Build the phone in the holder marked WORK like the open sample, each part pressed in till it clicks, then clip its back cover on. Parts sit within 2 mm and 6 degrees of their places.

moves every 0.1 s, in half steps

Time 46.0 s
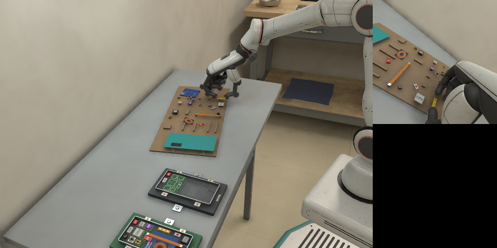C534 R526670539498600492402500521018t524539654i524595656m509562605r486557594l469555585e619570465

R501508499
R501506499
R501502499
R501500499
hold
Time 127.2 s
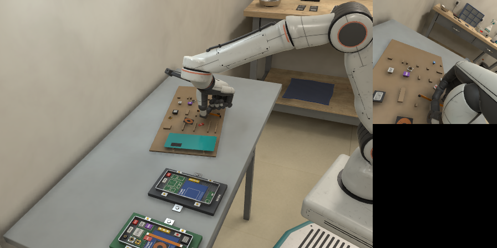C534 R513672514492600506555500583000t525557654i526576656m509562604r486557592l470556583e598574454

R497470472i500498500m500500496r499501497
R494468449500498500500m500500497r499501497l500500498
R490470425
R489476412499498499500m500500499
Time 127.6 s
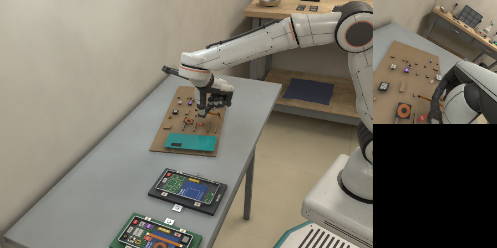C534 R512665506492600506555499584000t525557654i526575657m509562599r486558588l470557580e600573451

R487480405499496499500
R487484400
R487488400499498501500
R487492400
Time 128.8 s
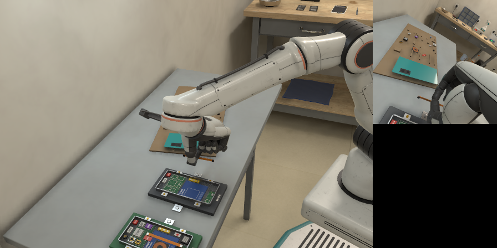C534 R502662438492600506550499587000t525557654i527574657m509562599r486558588l469556579e592578432

R487518411
R490520428
R491522446497498500500
R496520467
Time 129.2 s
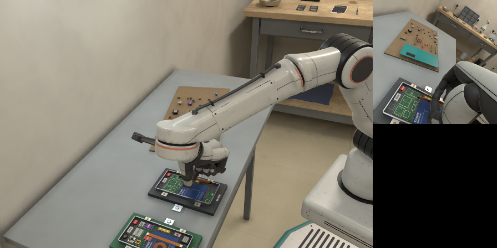C534 R499666423492600505549499587000t525557654i527574657m509562599r486558588l469556579e586583425

R499516487
R500510500
hold
hold
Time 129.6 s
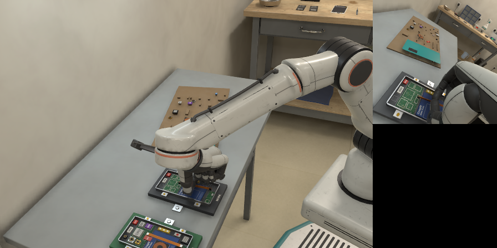C534 R499669420492600504548500588000t525557654i527574657m509562599r486558588l469556579e585584424

hold
hold
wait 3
R501492501
R503482503500498500500
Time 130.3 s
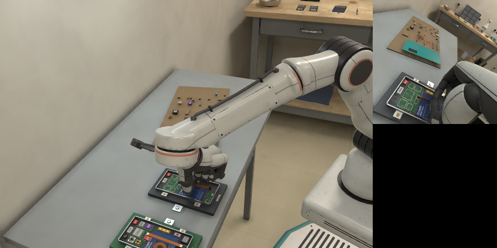C534 R499668420492600504548500588000t525557654i527574657m509562599r486558588l469556579e586583424

R504464507500494500500
R507448516500486500500
R511436528500478500500
R517430540500470500500
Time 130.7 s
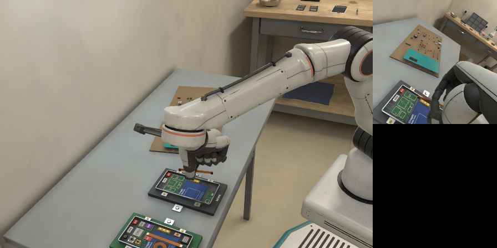C534 R500656424492600503536500593000t525557654i527574657m509562599r486558588l469556579e591579427

R521432549500466500500
R524442555500466500500
R525454559503466500500
R525460562503464500500
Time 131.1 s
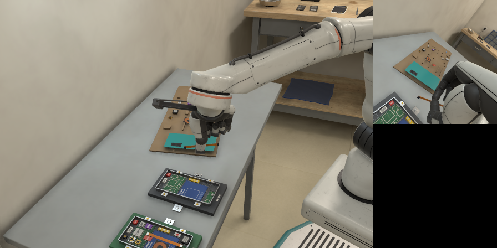C534 R505645436492600501510500599000t525557654i527574657m509562599r486558588l469556579e607571435

R526468565500464500500
R527472566500466500500
R530476569501466501500
R530480569501466501500
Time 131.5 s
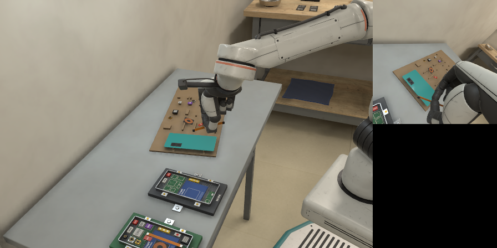C534 R511639451492600498483501599000t525557654i527574657m509562599r486558588l469556579e625566443

R530484572501466501500
R528488574501466501500
R530490578501466501500
R531490579501466501500
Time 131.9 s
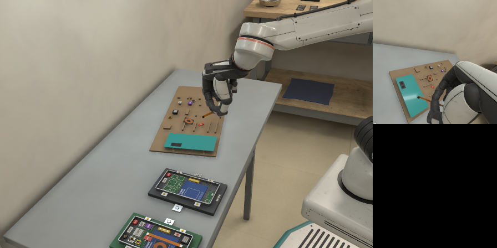C534 R517637467493600496457501590000t525557654i527574657m509562599r486558588l469556579e642566446

R533492581501466501500
R534496582501466501500
R534498585501466501500
R534498588501466501500
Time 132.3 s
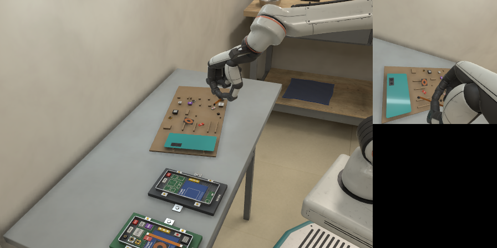C534 R524636484494600494435501576000t525557654i527574657m509562599r486558588l469556579e653568441

R533498583501468501500
R534502585501468501500
R533502583501470501500
R533500583501472501500
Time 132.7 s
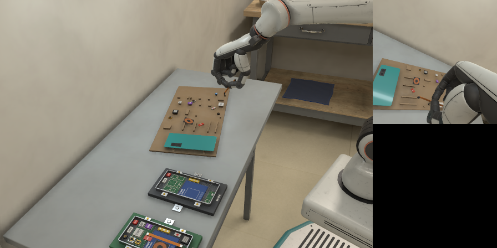C534 R531637502495600493418500558000t525557654i527574657m509562599r486558588l469556579e651568435

R531500582501474501500
R530502578501476501500
R527502566503480500500
R518500547501488499500
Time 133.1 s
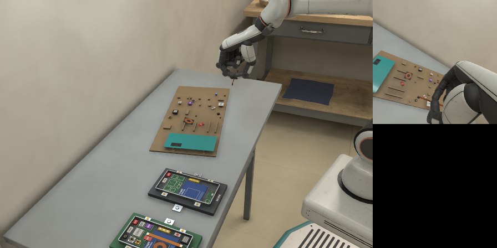C534 R537637517496600492410499544000t525557654i527574657m509562599r486558588l469556579e642567437

R513500530501492499500
R506500514
hold
R501498499
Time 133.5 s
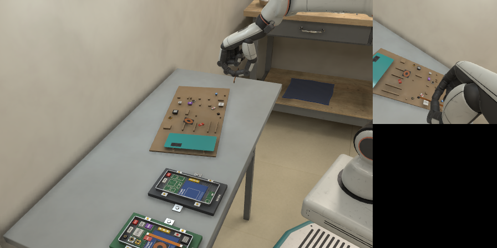C534 R538637520496600493409500541000t525557654i527574657m509562599r486558588l469556579e640566439

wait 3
R501500499
hold
hold
R497502494499496501500
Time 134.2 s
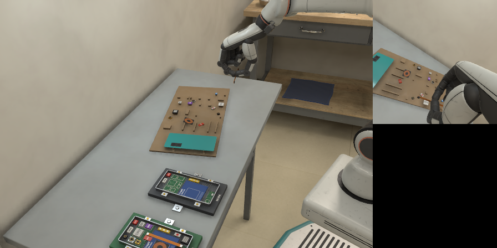C534 R538637520496600493409500541000t525557654i527574657m509562599r486558588l469556579e640566438

R493504490500490503500
R489506486500482503500
R486506480500476503500
R482508476500472506500
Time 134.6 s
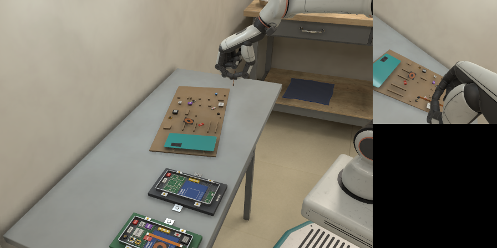C534 R535638517496600493405498530000t525557654i527574657m509562599r486558588l469556579e639566440

R480508472499468507500
R482508473499466507500
R482508476496464507500
R482506476496466507500
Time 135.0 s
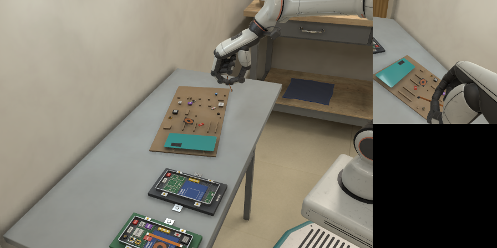C534 R531640511494599492400494508000t525557654i527574657m509562599r486558588l469556579e636566444

R480508477496466507500
R483508477496464507500
R484510479497464506500
R483510480496466504500
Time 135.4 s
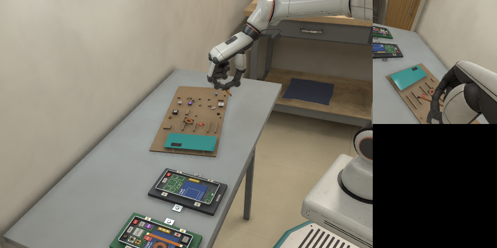C534 R526642506492599488403489478000t525557654i527574657m509562599r486558588l469556579e630566450

R483510480494466506500
R484512482494466506500
R486514480493466504500
R484516482493466504500
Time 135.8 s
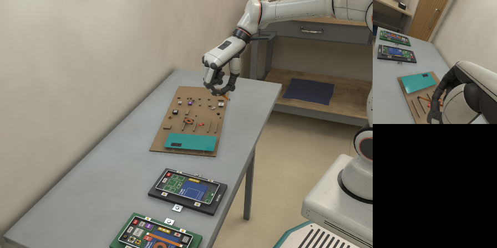C534 R523645502492598483411485457000t525557654i527574657m509562599r486558588l469556579e623568458

R484518482493464504500
R484520482494464503500
R486522483494466503500
R486524483493466501500
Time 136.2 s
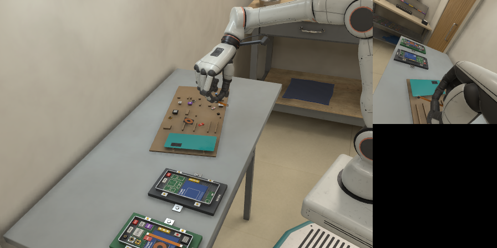C534 R519649497495597477428481433000t525557654i527574657m509562599r486558588l469556579e613571466

R487530484493466501500
R487534484493466501500
R487538484493466501500
R489544486493468501500
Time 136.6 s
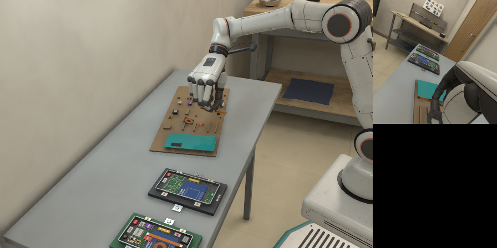C534 R516657493500596472448476418000t525557654i527574657m509562599r486558588l469556579e602577474

R490550487493468501500
R494548492494474500500
R497542494497482500500
R499532496500490500500
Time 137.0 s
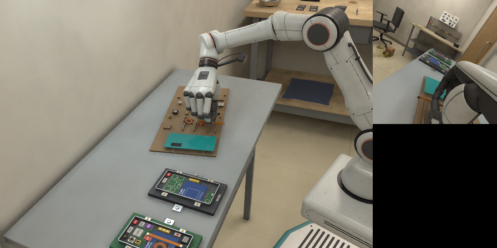C534 R514668491506595469466473410000t525557654i527574657m509562599r486558588l469556579e593584480

R501518499
R501508501
hold
hold
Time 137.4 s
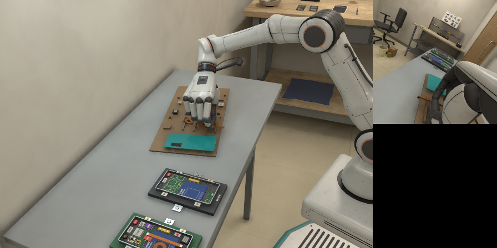C534 R514670491506595470467473410000t525557654i527574657m509562599r486558588l469556579e591585480

hold
hold
hold
R503496500
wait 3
R503502500497500500500
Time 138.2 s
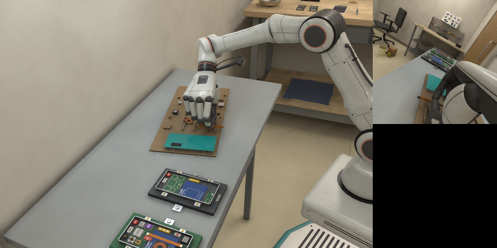C534 R514670491506595470467473410000t525557654i527574657m509562599r486558588l469556579e592585480

R503506500
R503506500
hold
R503500500
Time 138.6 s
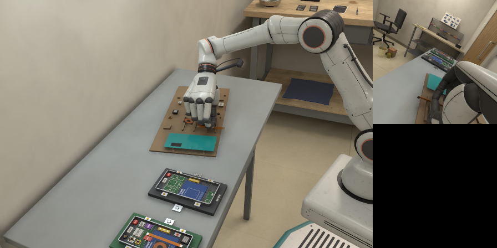C534 R514671491506595468467472410000t525557654i527574657m509562599r486558588l469556579e591586481

hold
hold
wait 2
Rt500500499i500499500
Rt500499500i500501500
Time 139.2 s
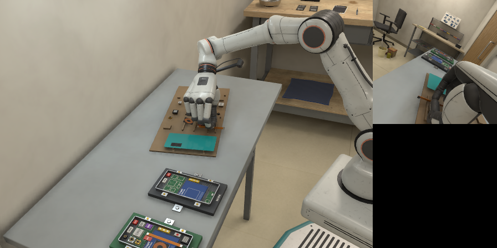C534 R514671491506595469467472410000t525557654i527574657m509562599r486558588l469556579e591586481

Rt500498500i500502500
Rt500496501i499505500m500500501r500500501l500500501
Rt500493501i499508500m500500503r500500503l500500502
Rt500495500
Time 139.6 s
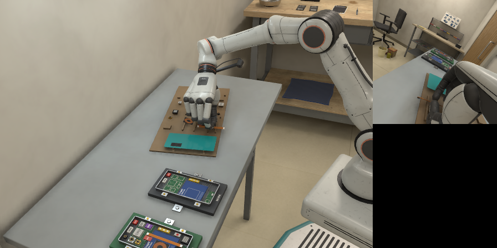C534 R514671491506595469467472410000t525554655i526579657m509562600r486558589l469556580e591586481

Rt500497500m499500503r500500503l501500502
Rm499500503r500500503l501500502
Rm500500503l501500502
Rm500500503r500500502
Rl500499501
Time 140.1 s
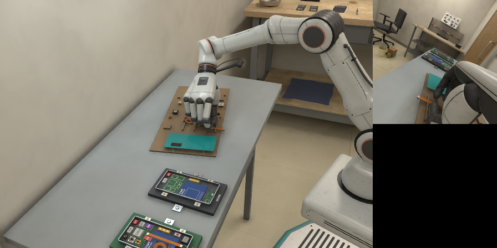C534 R514671491506595469467472410001t524550655i526583657m509562605r486558593l470556584e591586481

R501498499506498500500l500499501
R501498499517496500500
R503498497524494499500
R503500497525494500500
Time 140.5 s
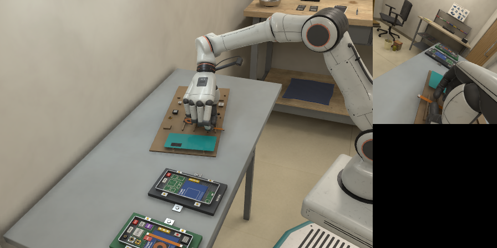C534 R514672492508597479469482407001t524550655i526583657m509562605r486557593l469555584e592584478

R501500499525494500500
R501500499525494500500
R501498499520496500500
R501498499510498501500
